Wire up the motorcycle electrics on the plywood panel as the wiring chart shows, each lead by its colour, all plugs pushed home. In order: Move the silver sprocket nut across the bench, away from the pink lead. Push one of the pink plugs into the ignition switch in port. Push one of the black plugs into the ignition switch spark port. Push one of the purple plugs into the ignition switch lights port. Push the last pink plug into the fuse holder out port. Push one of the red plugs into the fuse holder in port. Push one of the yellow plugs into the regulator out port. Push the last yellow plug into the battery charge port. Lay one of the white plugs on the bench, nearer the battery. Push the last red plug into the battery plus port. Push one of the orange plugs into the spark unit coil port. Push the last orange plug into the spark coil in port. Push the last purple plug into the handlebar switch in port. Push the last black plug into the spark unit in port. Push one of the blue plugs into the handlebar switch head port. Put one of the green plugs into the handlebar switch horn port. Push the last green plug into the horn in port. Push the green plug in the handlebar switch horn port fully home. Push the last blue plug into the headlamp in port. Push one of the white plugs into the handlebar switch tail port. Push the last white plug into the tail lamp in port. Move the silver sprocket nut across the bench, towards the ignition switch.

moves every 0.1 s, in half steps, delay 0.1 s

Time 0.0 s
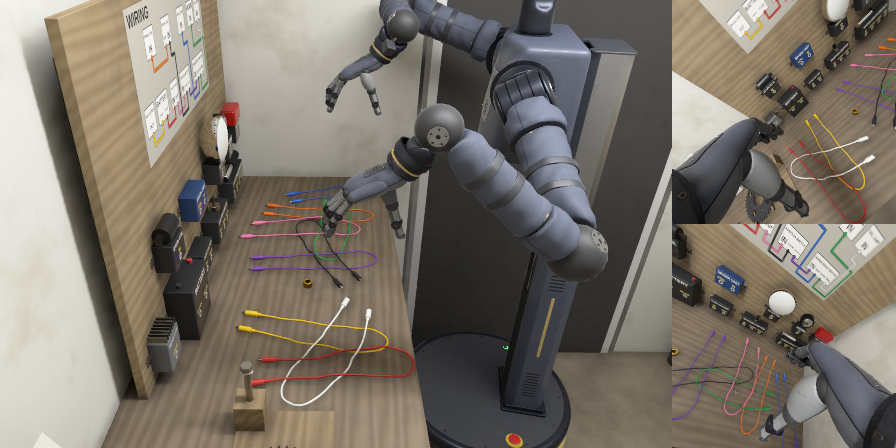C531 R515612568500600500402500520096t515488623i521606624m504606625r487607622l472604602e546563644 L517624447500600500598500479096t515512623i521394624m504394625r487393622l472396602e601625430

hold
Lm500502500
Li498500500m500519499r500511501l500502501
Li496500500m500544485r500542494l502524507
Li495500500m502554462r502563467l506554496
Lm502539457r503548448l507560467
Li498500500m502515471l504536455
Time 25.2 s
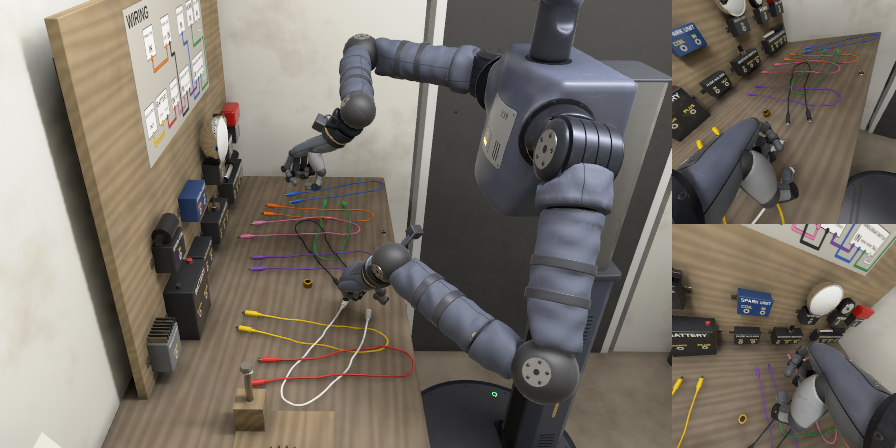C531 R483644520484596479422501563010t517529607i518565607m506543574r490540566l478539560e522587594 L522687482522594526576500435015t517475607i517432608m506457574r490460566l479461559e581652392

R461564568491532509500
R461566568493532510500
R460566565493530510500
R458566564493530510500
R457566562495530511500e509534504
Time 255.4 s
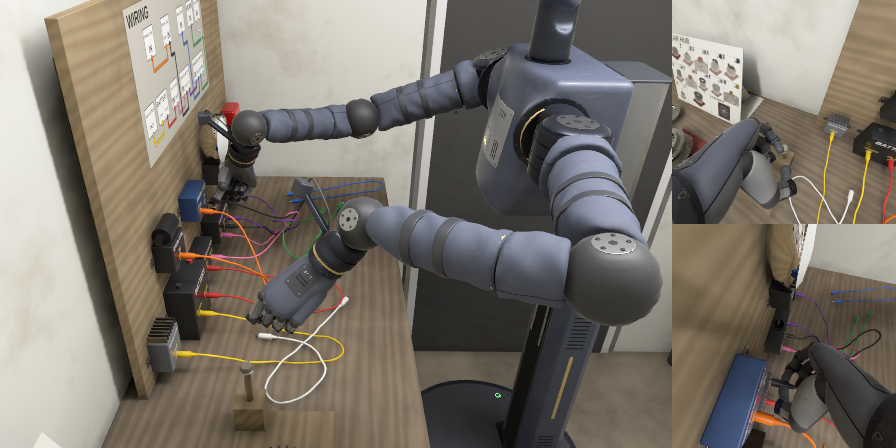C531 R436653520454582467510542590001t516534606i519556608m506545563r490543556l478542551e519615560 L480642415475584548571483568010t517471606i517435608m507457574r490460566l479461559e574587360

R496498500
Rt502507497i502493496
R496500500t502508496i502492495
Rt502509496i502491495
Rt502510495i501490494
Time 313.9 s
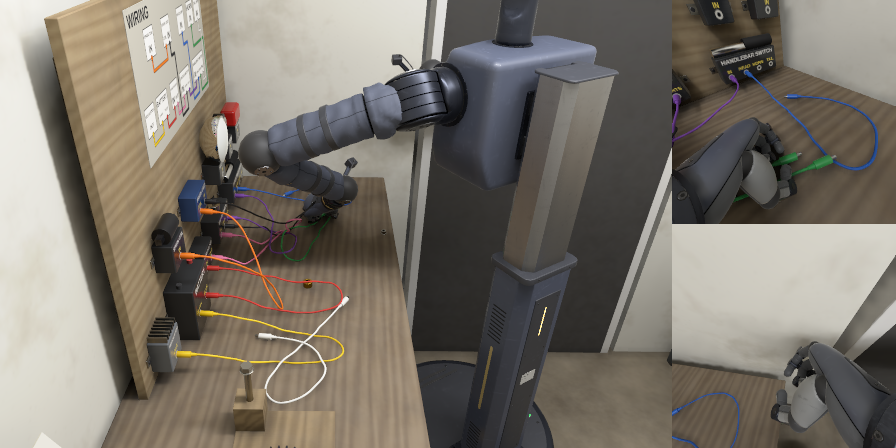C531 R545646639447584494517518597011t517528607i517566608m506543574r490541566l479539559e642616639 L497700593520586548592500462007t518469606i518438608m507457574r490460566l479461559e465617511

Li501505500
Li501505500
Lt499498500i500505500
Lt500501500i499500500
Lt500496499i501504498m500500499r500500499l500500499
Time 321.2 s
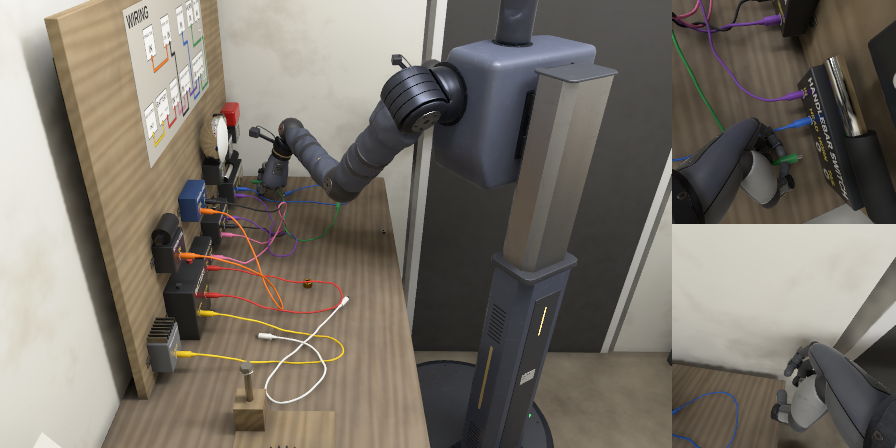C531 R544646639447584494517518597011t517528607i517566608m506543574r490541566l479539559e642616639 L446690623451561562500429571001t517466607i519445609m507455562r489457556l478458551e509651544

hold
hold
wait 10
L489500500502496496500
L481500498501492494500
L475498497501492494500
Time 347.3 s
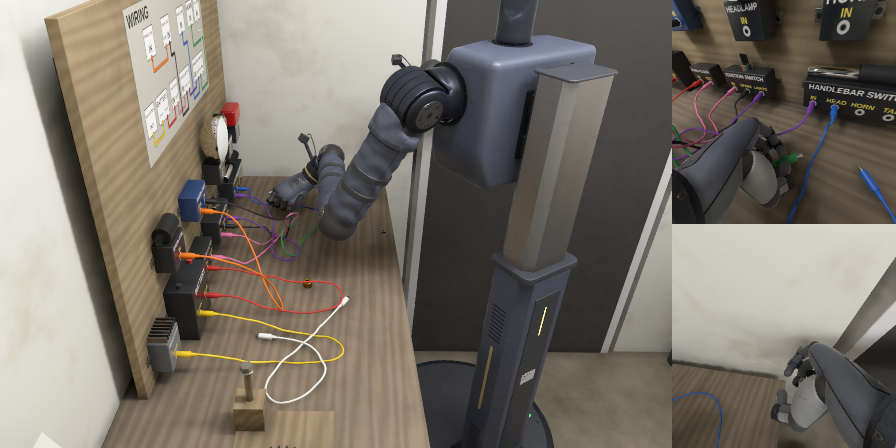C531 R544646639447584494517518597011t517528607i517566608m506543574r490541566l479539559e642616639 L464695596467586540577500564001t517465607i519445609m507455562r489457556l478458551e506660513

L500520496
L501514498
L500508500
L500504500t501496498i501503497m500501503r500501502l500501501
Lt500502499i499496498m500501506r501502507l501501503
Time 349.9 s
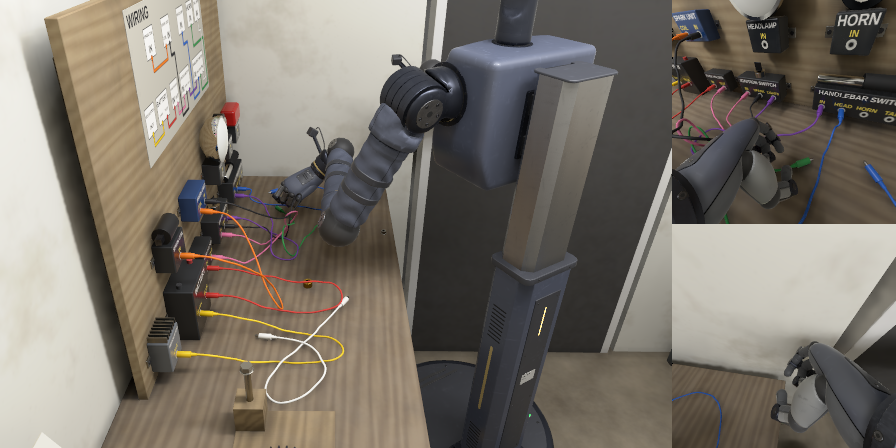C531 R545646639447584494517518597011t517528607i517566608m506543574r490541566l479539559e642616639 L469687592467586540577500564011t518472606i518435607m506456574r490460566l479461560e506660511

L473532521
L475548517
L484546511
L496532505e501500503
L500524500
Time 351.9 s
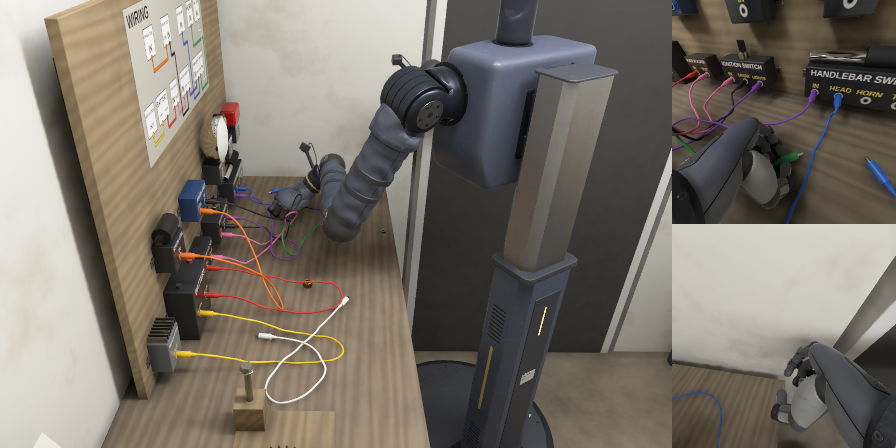C531 R545646639447584494517518597011t517528607i517566608m506543574r490541566l479539559e642616639 L464700596467585540576499565002t518467606i519443608m506456574r490460566l479461560e507661514

Lt501488494i502511494l501500497
Li502511494m500500497r500500497
Lm500500497r500500497l501499497
Lm500500497
Lt501489495m500500497r500500497l500500498
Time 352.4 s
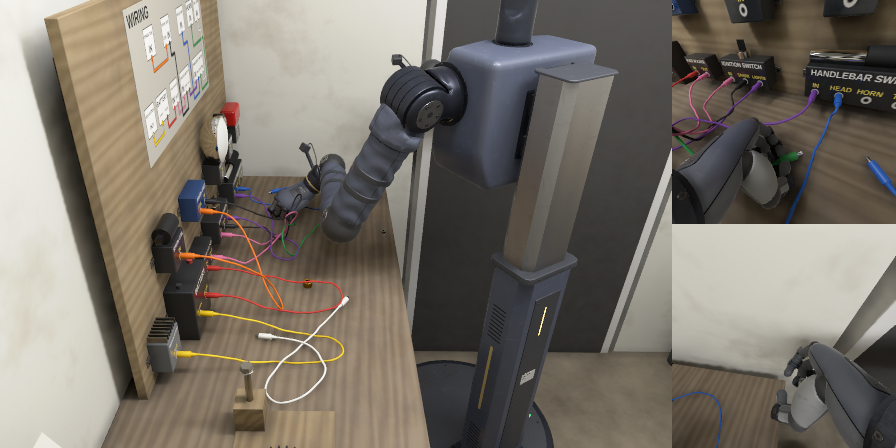C531 R545646639447584494517518597011t517528607i517566608m506543574r490541566l479539559e642616639 L464700596466585540576500565000t518465606i519444607m506456568r490460561l479460555e507661514

L501502498m500500497r500500497l500500498
L501496498
L500488500i502511494m500500497r500499498l500499498
L498480499t500492496i501508496m500500497r500499498
L500474500t500495498i500506498m500499498
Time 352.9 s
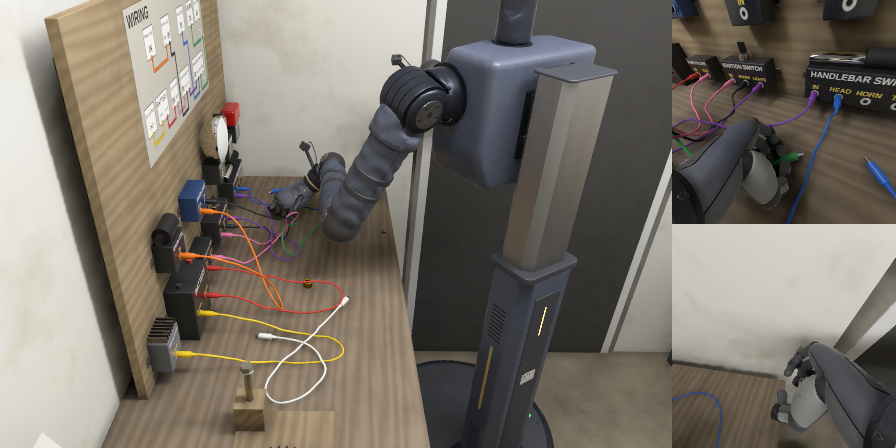C531 R544646639447584494517518597011t517528607i517566608m506543574r490541566l479539559e642616639 L464698596467586540576500565000t518465606i519444608m506456564r490459558l479460552e507660514

L500470500m500499499r499499499l500499499
L500476500i501506497
L500488500r500499499l500499499
hold
hold
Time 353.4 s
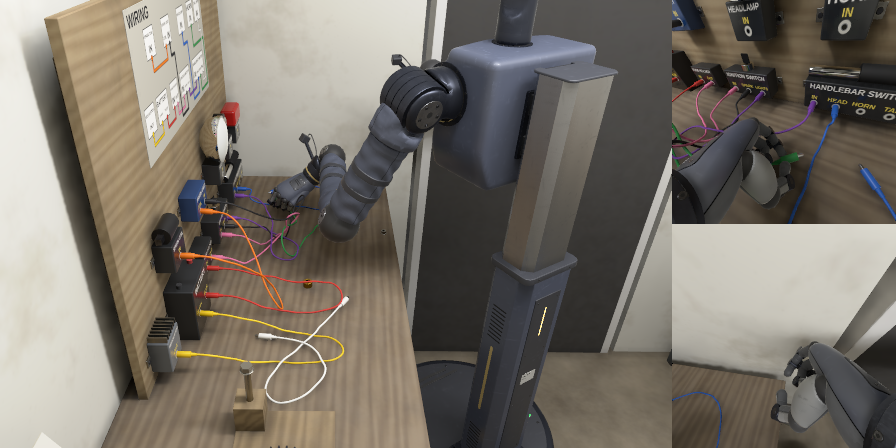C531 R544646639447584494517518597011t517528607i517566608m506543574r490541566l479539559e642616639 L464693596467586540576500565001t518466606i519444608m506455563r490458556l478458551e506660514

L500500500r500499500
L500488500501498498500
L501468503505492494500e493496510
L500454509511484490500e496496523
L498452514514476484500e503496537
L497456521516474483500
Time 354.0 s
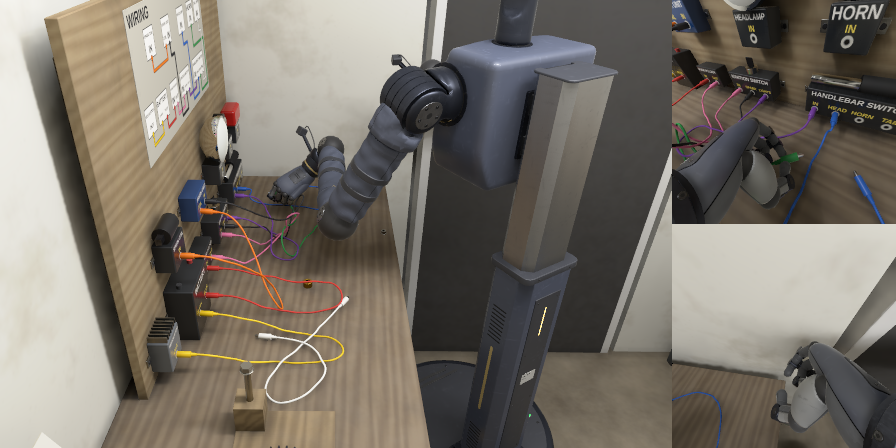C531 R544646639447584494517518597011t517528607i517566608m506543574r490541566l479539559e642616639 L464686597468585542570491571001t517466606i519444608m506455563r490457556l478458551e506659519

L498466523518472484500
L497478525520472485500
L496484529520474485500
L493490530519474487500
L492494532521472487500
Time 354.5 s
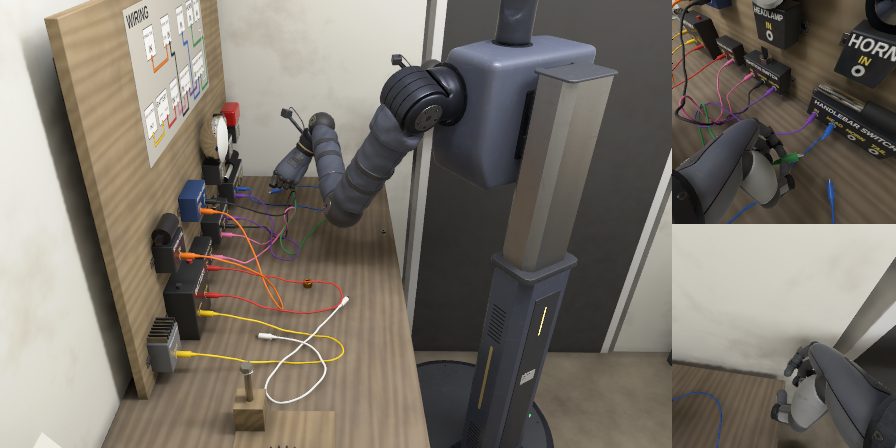C531 R544646639447584494517518597011t517528607i517566608m506543574r490541566l479539559e642616639 L463678605469581549547468582001t517466606i519444608m506455563r490457556l478458551e510658531

L491500531523472488500
L488506532524472491500
L486510531523474493500
L483512532525474494500
L479516532525474494500e506492520
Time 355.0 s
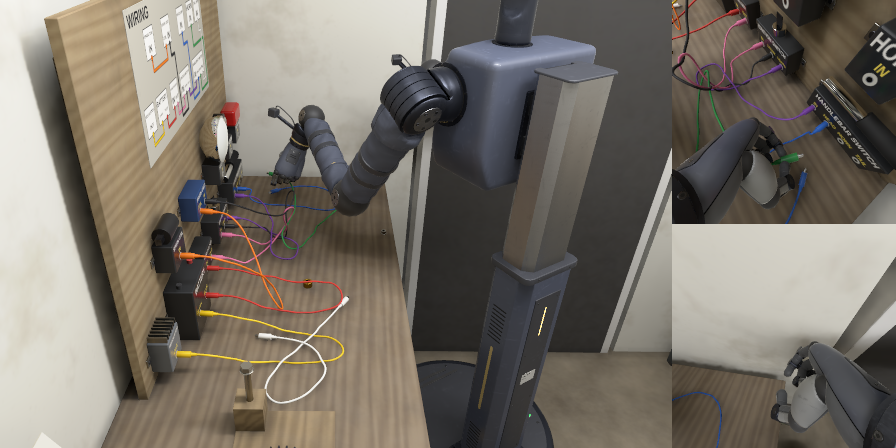C531 R544646639447584494517518597011t517528607i517566608m506543574r490541566l479539559e642616639 L459680614462573557521447582001t517466606i519444608m506455563r490457556l478458551e515656540

L475522532524472495500t501493497i502507496e502490521
L471526526523474497500t501492496i502508495
L467526520521480498500t501491496i502509495
L467524514513486499500t501490495i501510494
L469522510t502489494i501511493
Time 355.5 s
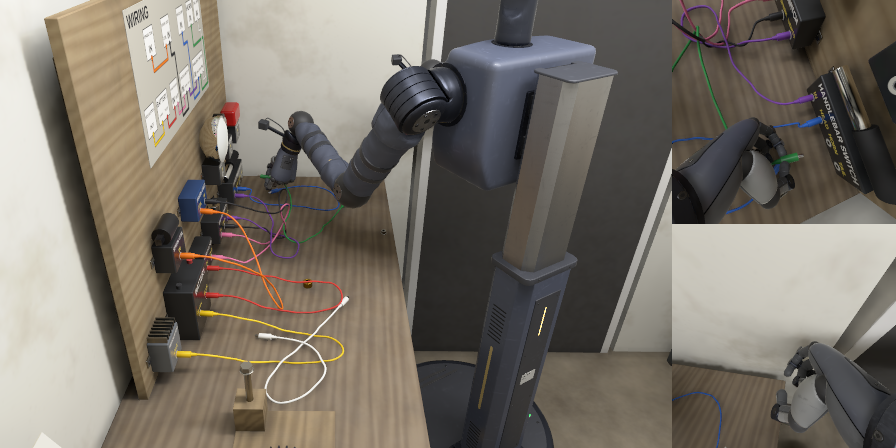C531 R544646639447584494517518597011t517528607i517566608m506543574r490541566l479539559e642616639 L452685621452563561502431572001t517465606i520444608m506455563r490457556l478458551e515654544

L473518506t502487494i502512493
L481512503t501491496i502509496r499499499
L489506500t501492496i502507496
Lt501494497i501506497
hold
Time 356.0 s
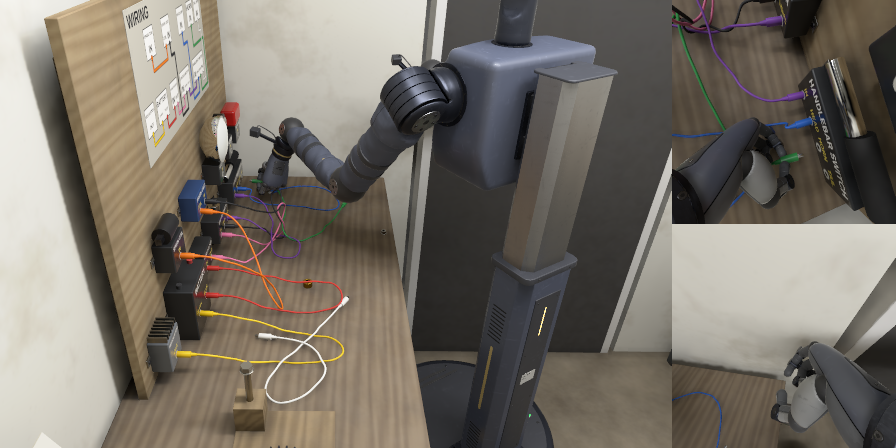C531 R544646639447584494517518597011t517528607i517566608m506543574r490541566l479539559e642616639 L446689623450561561500429571001t517465606i520445608m506455563r490457556l478458551e512652546

L500500500
hold
hold
L490500502502496496500
L483500503501492492500
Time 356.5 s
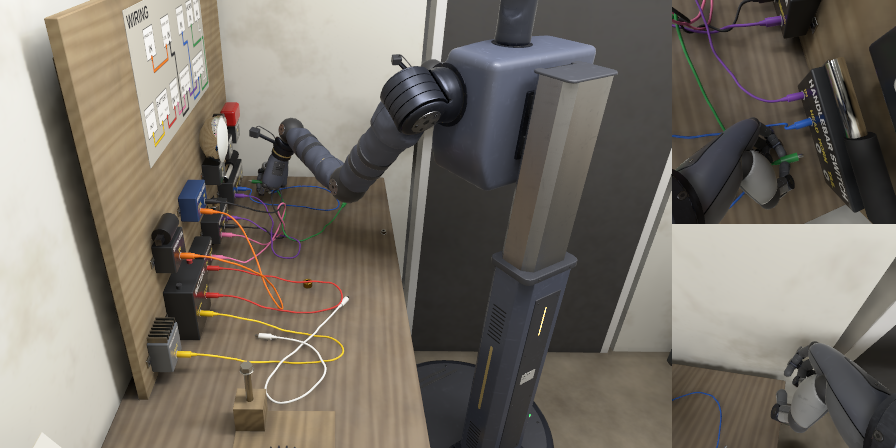C531 R544646639447584494517518597011t517528607i517566608m506543574r490541566l479539559e642616639 L445690623450561561500429571001t517466606i519445608m506455563r490457556l478458551e512651547

L479502502500490489500
L479502502502490490500
L484502502501494494500
L488500501
L491498500
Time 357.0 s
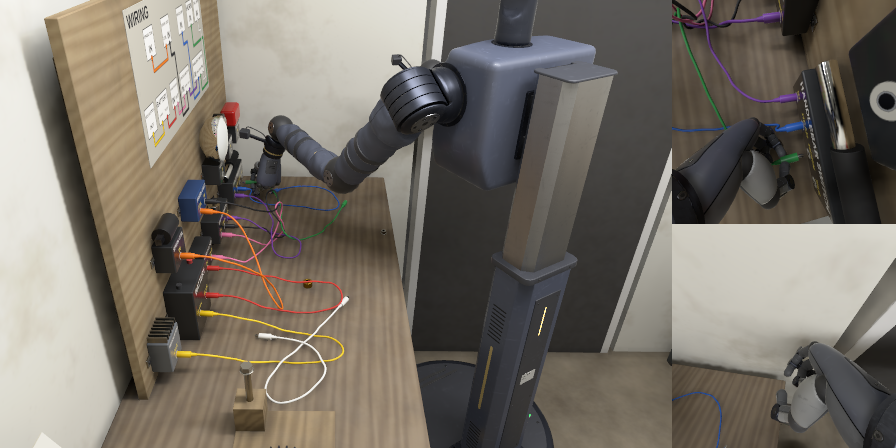C531 R544646639447584494517518597011t517528607i517566608m506543574r490541566l479539559e642616639 L440690623450564558489429570001t517466606i519445608m506455563r490457556l478458551e508646550

L494498499
L494500499
L494500499
L495500498
L495498498t501492497i501507496
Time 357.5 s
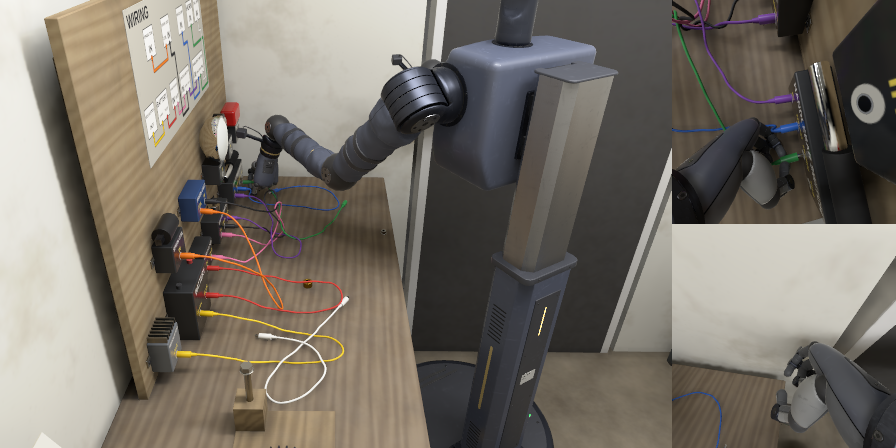C531 R545646639447584494517518597011t517528607i517566608m506543574r490541566l479539559e642616639 L439690623450564558489429570001t517466606i519445608m506455563r490457556l478458551e507646551

L493498497t502491496i502508495
Lt502490495i502510494
L495498498t502489494
Lt502488494i502511494
Lt502487493i502512493
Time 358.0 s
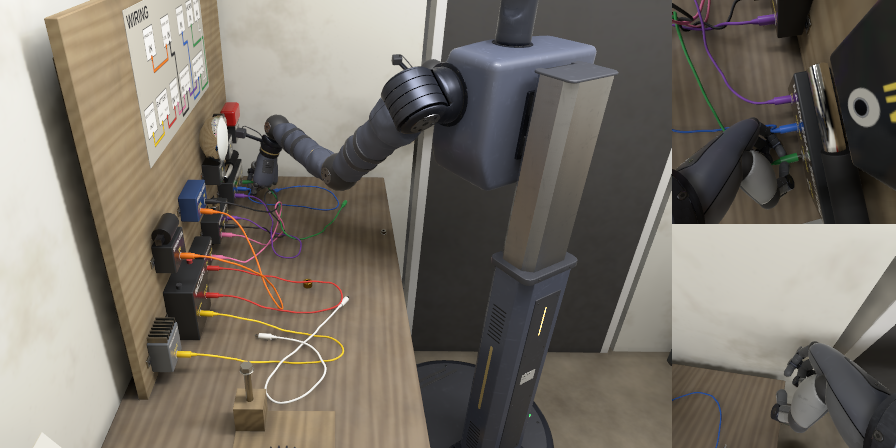C531 R545646639447584494517518597011t517528607i517566608m506543574r490541566l479539559e642616639 L438690623450564558489429569001t517465606i519445608m506455563r490457556l478458551e507646551

Li502512493
hold
hold
hold
hold
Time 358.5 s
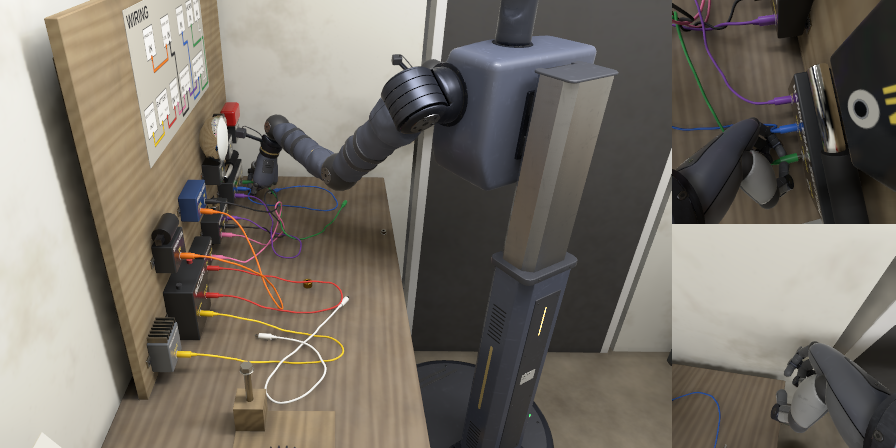C531 R545646639447584494517518597011t517528607i517566608m506543574r490541566l479539559e642616639 L438690623450564558489429569000t516465606i519445608m506455563r490457556l478458551e507646551

L495498498t503485492i503514491
L493498497t504480488i504519487
L488498497t504479487i505519486
L484496497
L480496495i505520486
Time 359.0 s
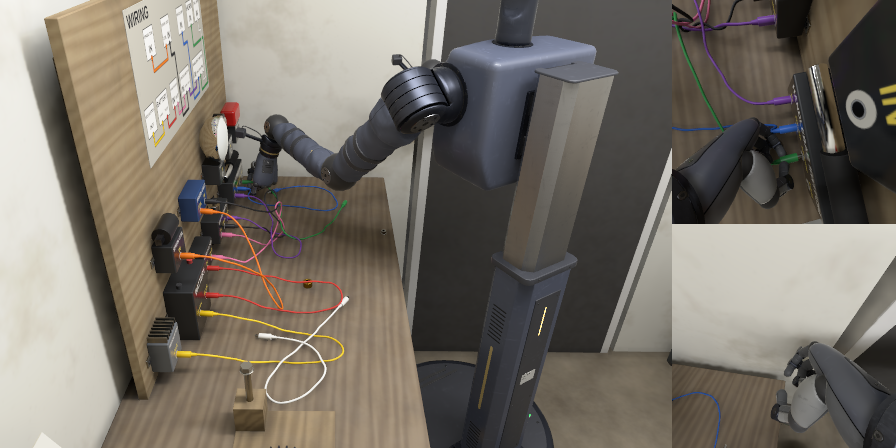C531 R545646639447584494517518597011t517528607i517566608m506543574r490541566l479539559e642616639 L438690623451565558489429570000t516465606i519445608m506455563r490457556l478458551e507645551

L476496496
L471496496
L469496497
L465496495
L462496496
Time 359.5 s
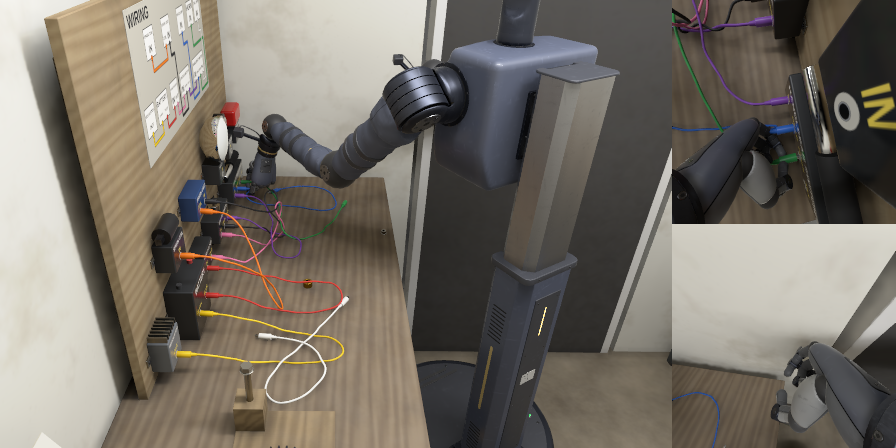C531 R545646639446584494517518597011t517528607i517566608m506543574r490541566l479539559e642616639 L437689623451565558488429570000t515464606i518444608m506455563r490457556l478458551e506644551

L463496494
hold
L474496495
L482498496
L488500497
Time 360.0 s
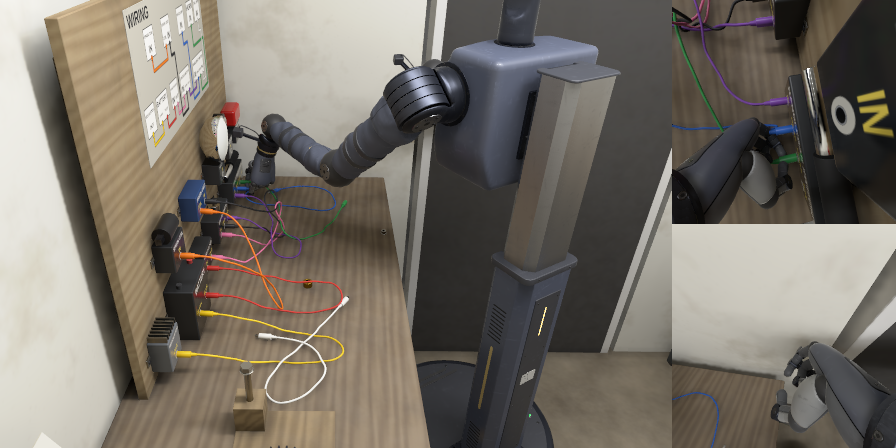C531 R545646639446584494517518597011t517528607i517566608m506543574r490541566l479539559e642616639 L437689623449565557487429569000t515465606i519444608m506455563r490457556l478458551e506644551

L495500498
L497500497
L499500497
hold
Lt504478486i505520485
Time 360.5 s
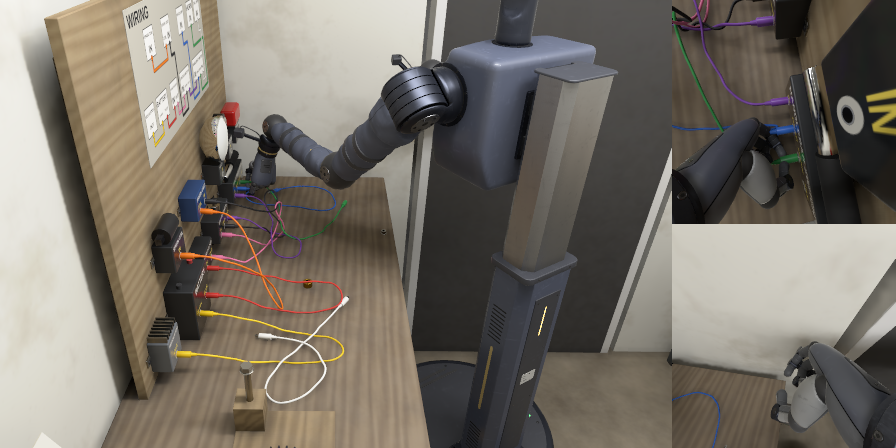C531 R544646639447584493516518597011t517528607i517566608m506543574r490541566l479539559e642616639 L437690623450564558488429569000t516465607i519445609m506455563r490457556l478458551e507645551

L498498499
hold
R500500500
L499498497
L497498497
hold
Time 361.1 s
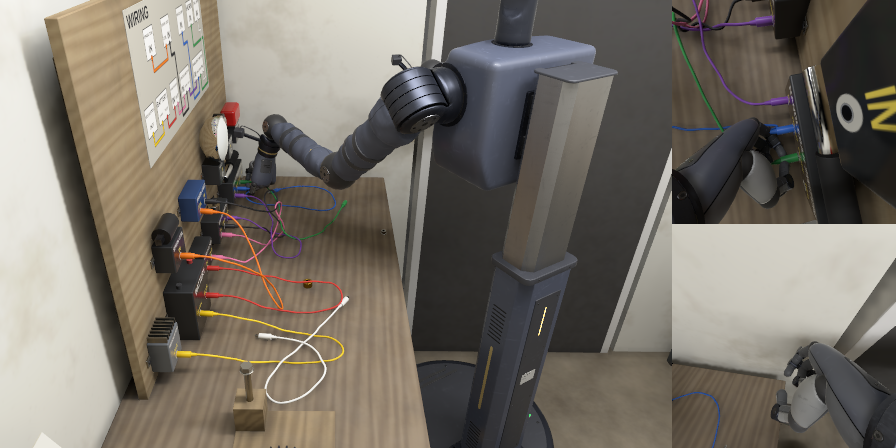C531 R545646639447584494517518597011t517528607i517566608m506543574r490541566l479539559e642616639 L437689623450564558489429569000t517465607i519445609m506455563r490457556l478458551e507645551

L495500498
L490500498
L486498498
L484498497
hold
R496500498 L488498497
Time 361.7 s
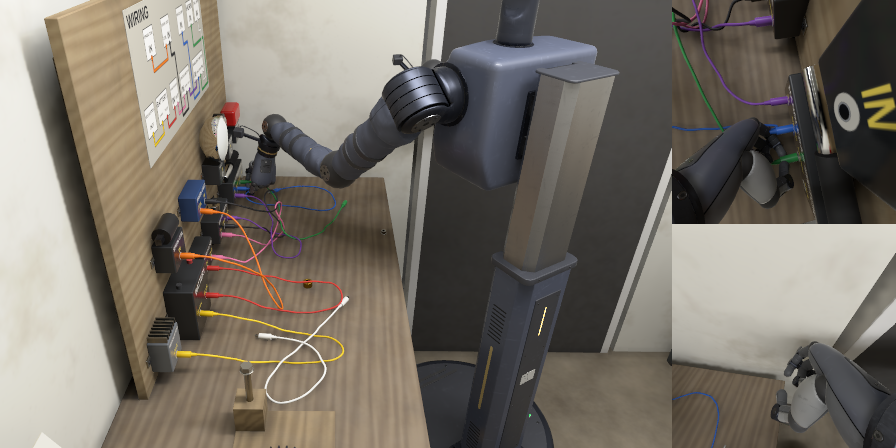C531 R545646639447584494517518597011t517528607i517566608m506543574r490541566l479539559e642616639 L437690623450565558488429569000t516465607i519445609m506455563r490457556l478458551e506645551

L490498498
L492498499
L493498497
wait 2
Lt503480488i504518487m500500501r500500501l500500501
L493500497t502490494i502508493m500500502r500502504l500500503
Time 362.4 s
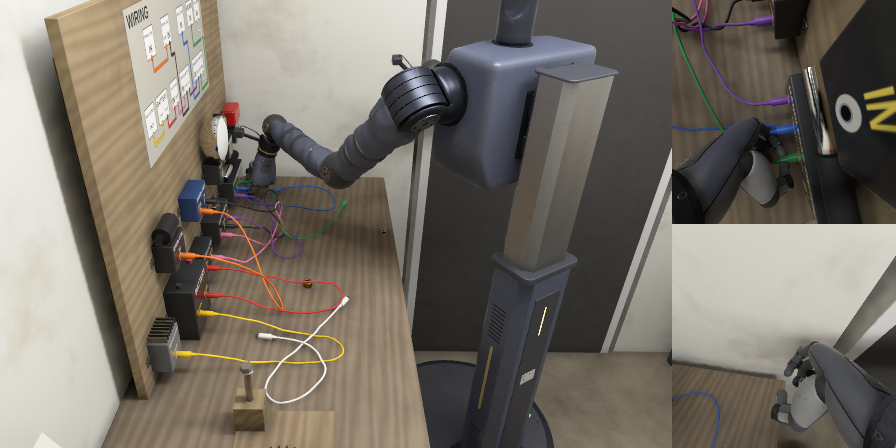C531 R545646639447584494517518597011t517528607i517566608m506543574r490541566l479539559e642616639 L437689623450564558488429569000t516465607i519445609m506455563r490457556l478458551e507645551

Lt501501499i499495498m500500506r500502507l501502506
Lt501507501i499490499m500501506r500502508l501502507
Lt501508502i499491500r500501506l500501503
Lt500506501i499493501m500500502r501501505l500500502
Lt500501499i499496500m500500505r500500504
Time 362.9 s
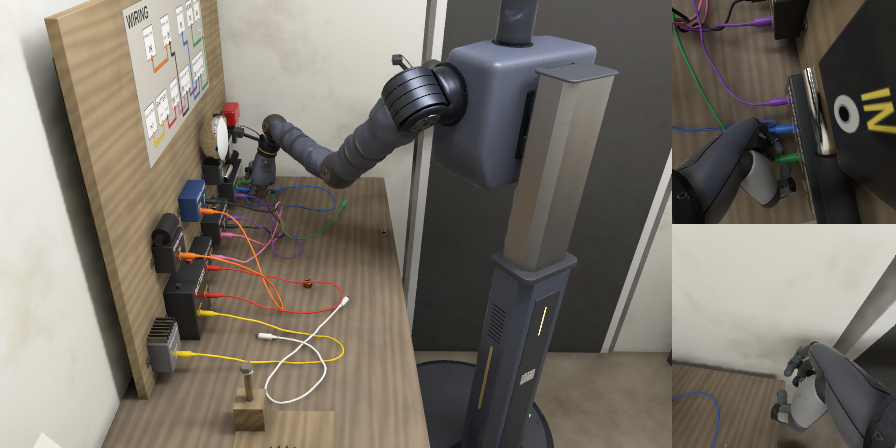C531 R545646639447584494517518597011t517528607i517566608m506543574r490541566l479539559e642616639 L437689623450564558489429569009t517470607i518436607m506456569r490460564l478460558e506645551

L495502498r500500503
Li500499500l501500501
hold
Li500501500r500500499l500501501
hold
L501498494i500502500
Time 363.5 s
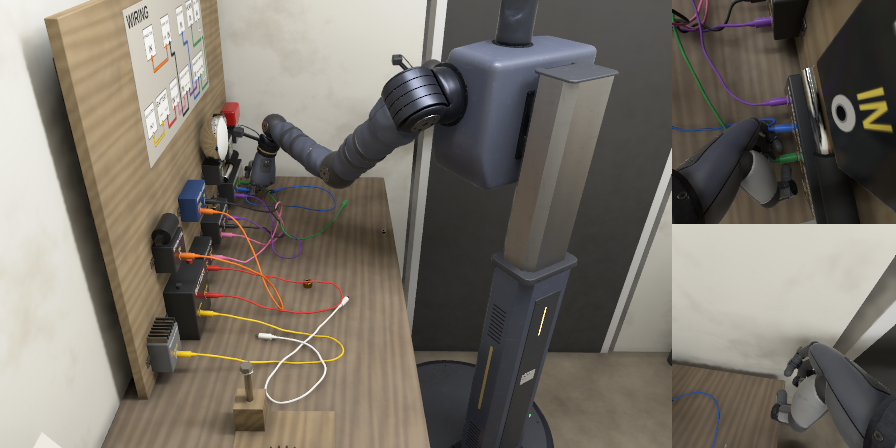C531 R545646639447584494517518597011t517528607i517566608m506543574r490541566l479539559e642616639 L437689623450564558489429569012t517471606i517433608m506456574r490460568l478461560e506645551

L510490487r500500499
L521478483i500502500e510522478
L534466482r500500499e514522478
L544456485502508501500
L552450491505520502500
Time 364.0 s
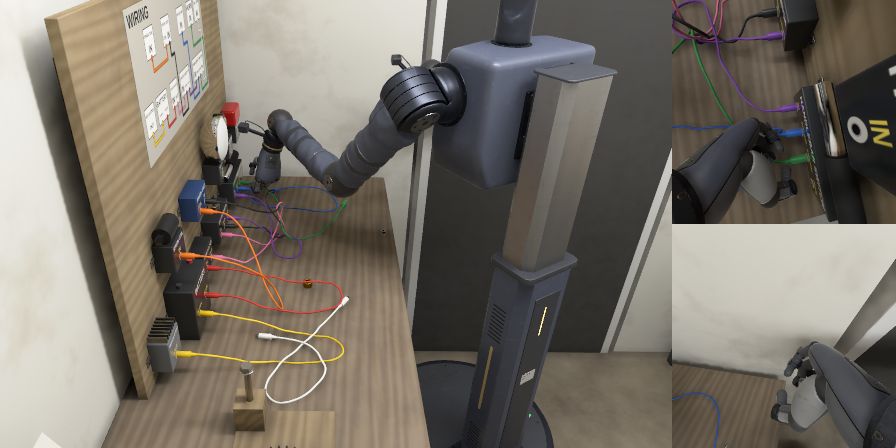C531 R544646639447584494517518597011t517528607i517566608m506543574r490541566l479539559e642616639 L444682619451564560491428569011t517471606i517435608m506456574r490460567l478461560e510650546

L552452492506530501500
L545460492506536501500
L539468491508538501500
L539472491506538501500
L537474490504538500500e493514466
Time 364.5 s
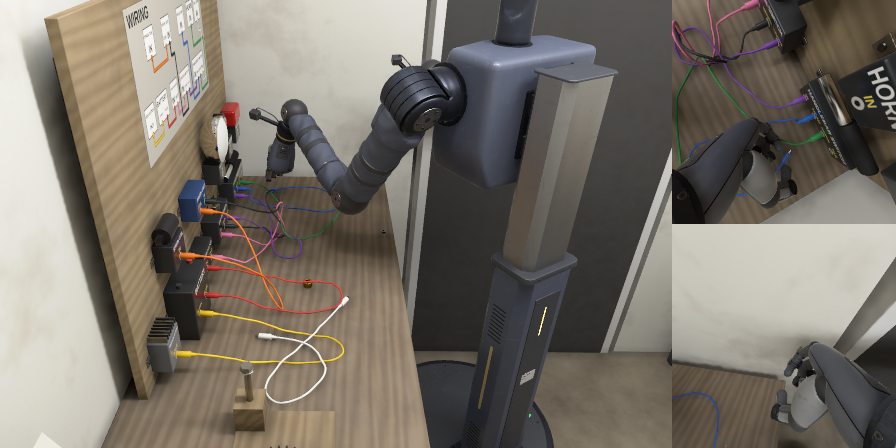C531 R544646639447584494517518597011t517528607i517566608m506543574r490541566l479539559e642616639 L457671617473559576514424564011t517471606i517435608m506456574r490460567l478461560e514657537

L535478490504538500500e486510463
L534480489502538501500e470504458
L534482489499538502500e467500461
L534484489499538502500e478500470
L533488491497538503500e484500477
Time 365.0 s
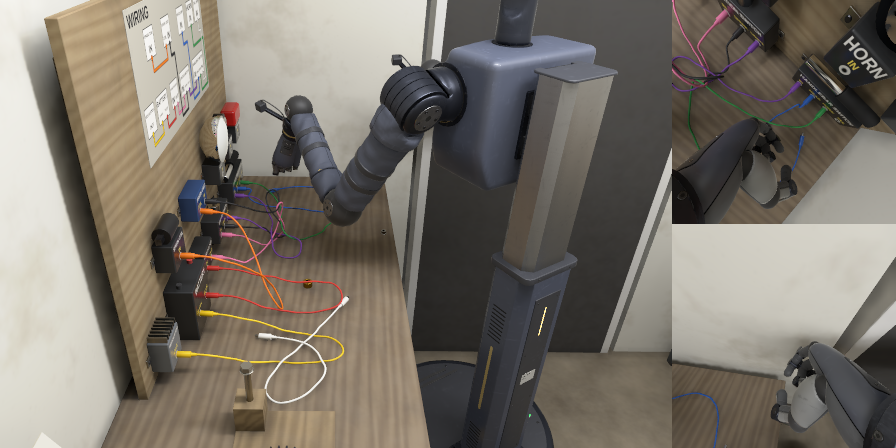C531 R544646639447584494517518597011t517528607i517566608m506543574r490541566l479539559e642616639 L468665615501558582536424554011t517471606i517435608m506456574r490460567l478461560e508658527

L531488490495536506500
L528488491494536508500
L528490491493536510500
L529492489492534512500
L527494488492534514500
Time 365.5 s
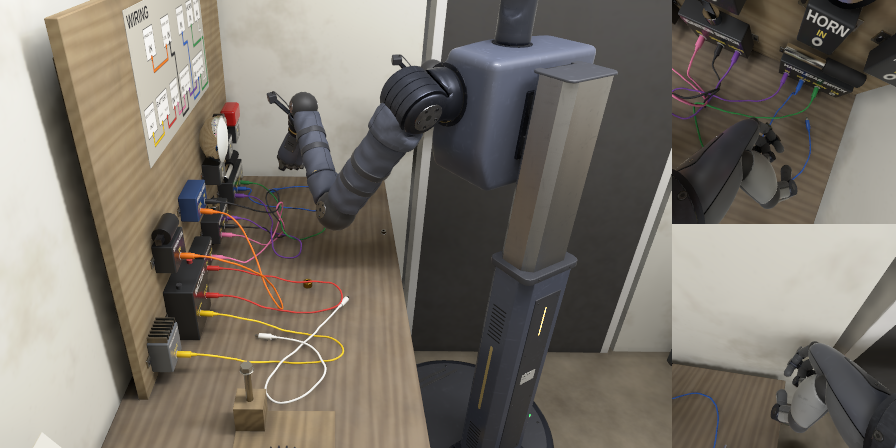C531 R544646639447584494517518597011t517528607i517566608m506543574r490541566l479539559e642616639 L477663612522564574559431542011t517471606i517435608m506456574r490460567l478461560e504657522

L528494491492534514500
L526496492493532516500
L526496492494530519500
L526498490495530522500
L526498490496530523500e479492478
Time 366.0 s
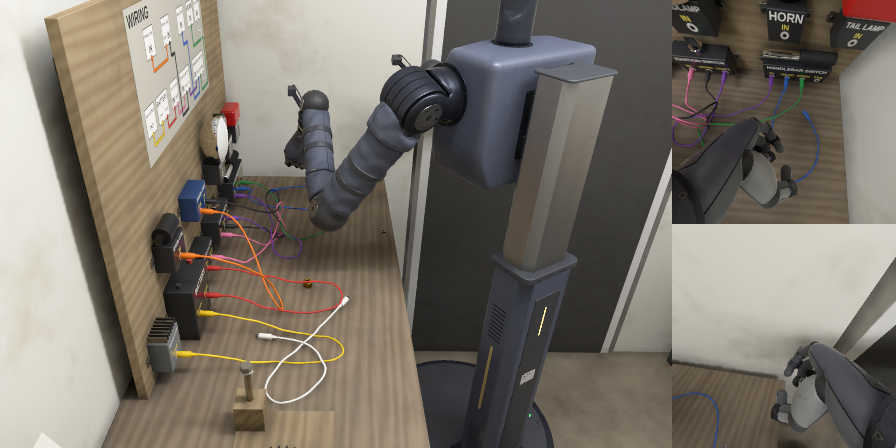C531 R544646639447584494517518597011t517528607i517566608m506543574r490541566l479539559e642616639 L485662609531573561580446525011t517471606i517435608m506456574r490460567l478461560e500656518

L524500491496530523500
L524500491498528523500
L526500492498528523500
L526502492499528526500
L524504491501528527500
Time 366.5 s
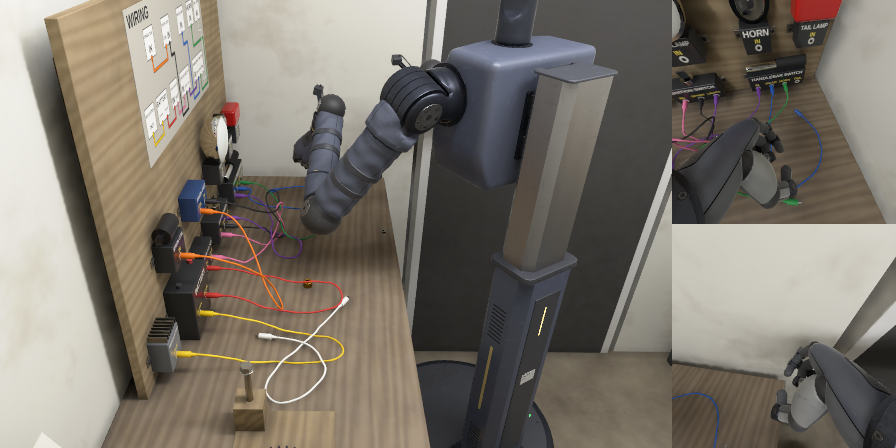C531 R545646639447584494517518597011t517528607i517566608m506543574r490541566l479539559e642616639 L492663606527582550595467502011t517471606i517435608m506456574r490460567l478461560e495654512

L524506491504528526500
L526506490506526525500
L527508488506526525500e504502462
L529512489506526525500e505502460
L533520486507524523500e500498456
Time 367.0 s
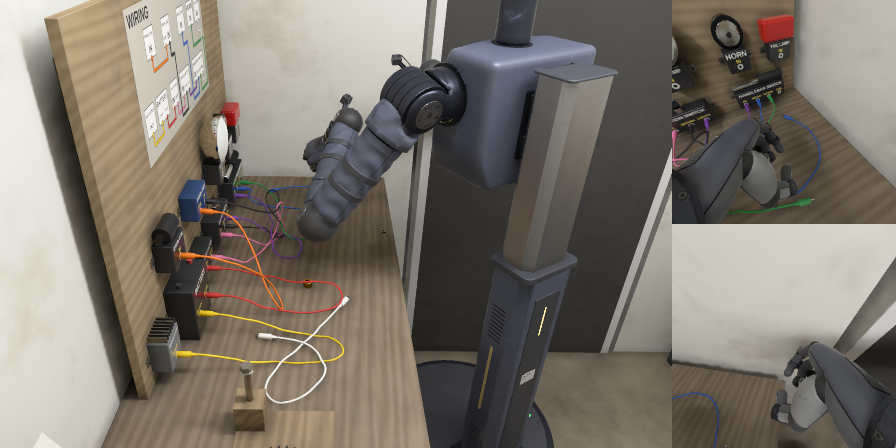C531 R545646639447584494517518597011t517528607i517566608m506543574r490541566l479539559e642616639 L499665603519586548597492476011t517471606i517435608m506456574r490460567l478461560e495654502

L543536482506518516500
L555560476504508506500
L551574479
L535572485
L519560493500500500500e518504480
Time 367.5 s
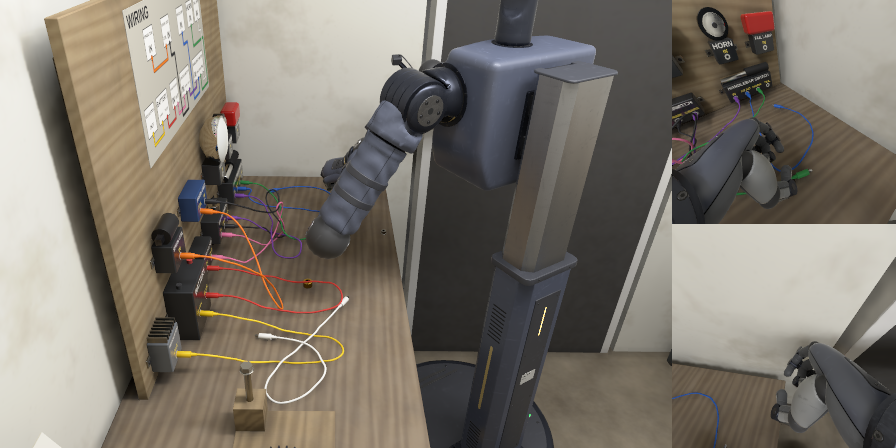C531 R545646639447584494517518597011t517528607i517566608m506543574r490541566l479539559e642616639 L510681598516585549595500468011t517471606i517435608m506456574r490460567l478461560e502657491

L508546497e508500488
L501528498
L501512498
hold
hold
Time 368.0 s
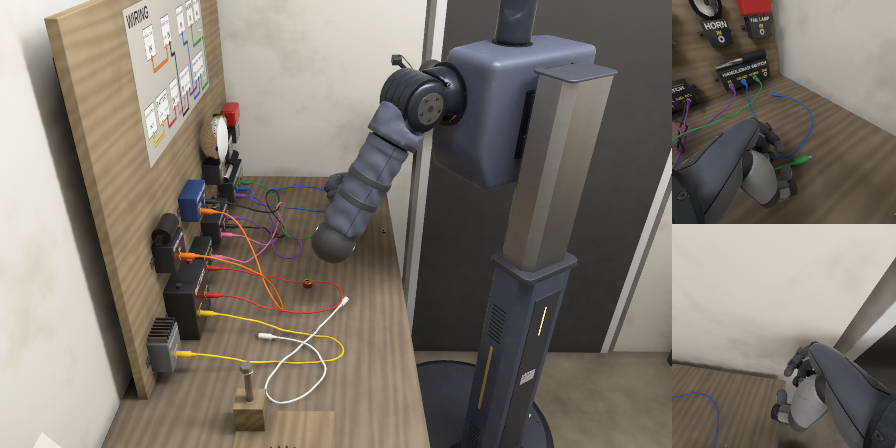C531 R545646639447584494517518597011t517528607i517566608m506543574r490541566l479539559e642616639 L512688598517585549595500468011t517471606i517435608m506456574r490460567l478461560e503657489

hold
hold
L500504515
L500510529
L501530533
L499546530
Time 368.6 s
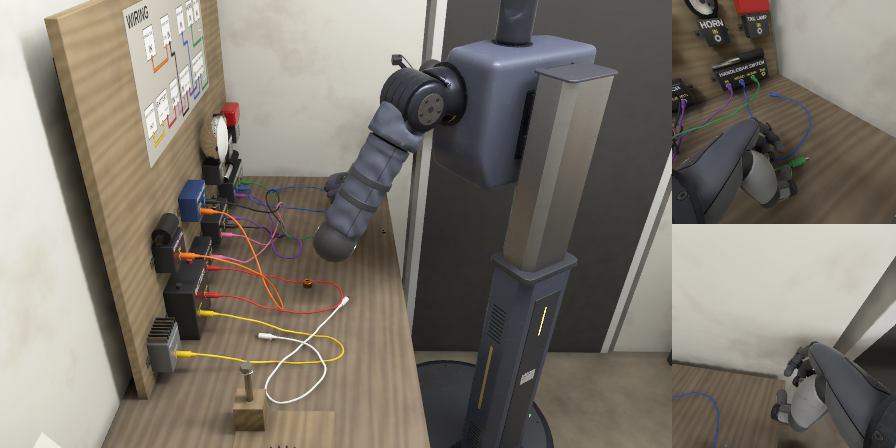C531 R545646639447584494517518597011t517528607i517566608m506543574r490541566l479539559e642616639 L511689601517585549595500468011t517471606i517435608m506456574r490460567l478461560e504658492

L501544518
L500530504e503502503
L501522498
L500518500
L500516500
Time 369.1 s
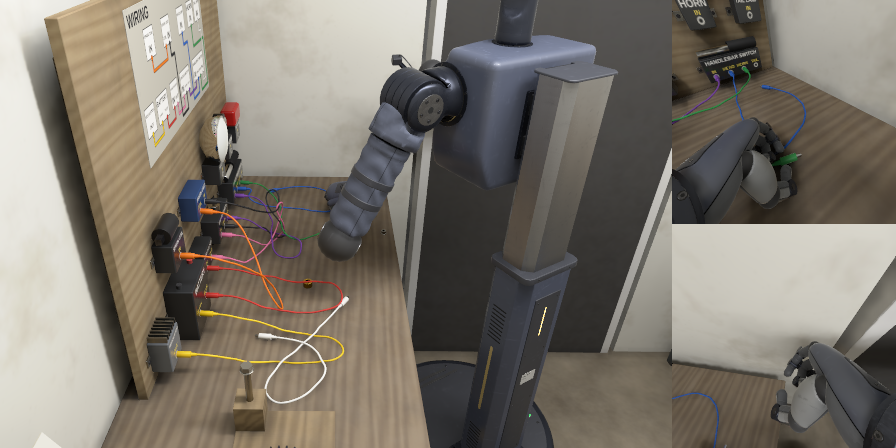C531 R545646639447584494517518597011t517528607i517566608m506543574r490541566l479539559e642616639 L512699605517585549595500468011t517471606i517435608m506456574r490460567l478461560e507660495

L501512498
Lr500499500
Lt500496500i500503501
Li500504501
Lt500496500i500499501
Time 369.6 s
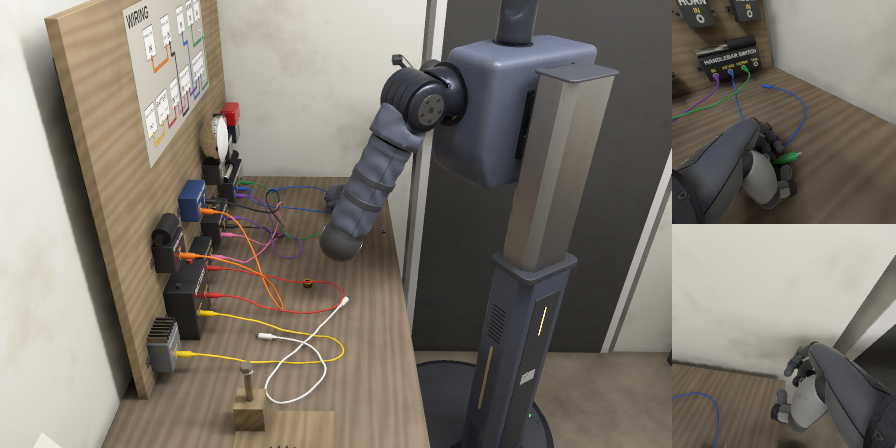C531 R545646639447584494517518597011t517528607i517566608m506543574r490541566l479539559e642616639 L511700605516585550595501468008t517469606i518436607m506456574r490460566l478461560e507660495

Lt500497500
hold
Lt500498500
Lt500498500
hold
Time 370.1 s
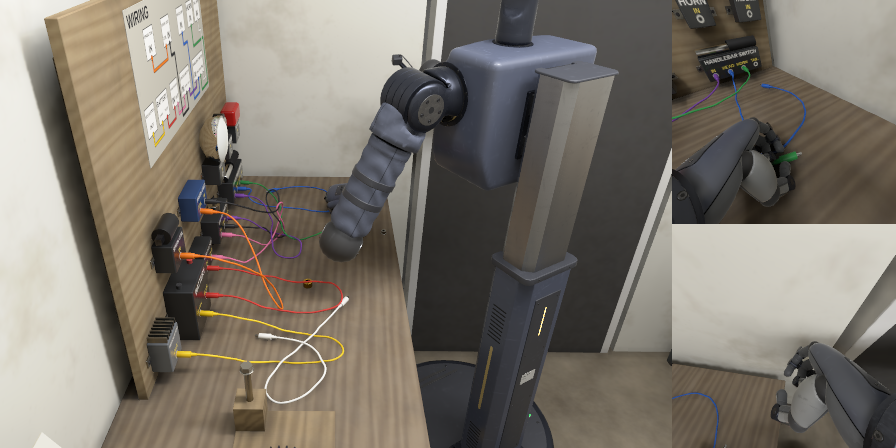C531 R545646639447584494517518597011t517528607i517566608m506543574r490541566l479539559e642616639 L511700605516585550595501468005t517465607i518436607m506456574r490460566l478461560e507660495

Lt500498500
hold
hold
Lt500501500
Lt500501498i500501500m500501499r500500499l501500499
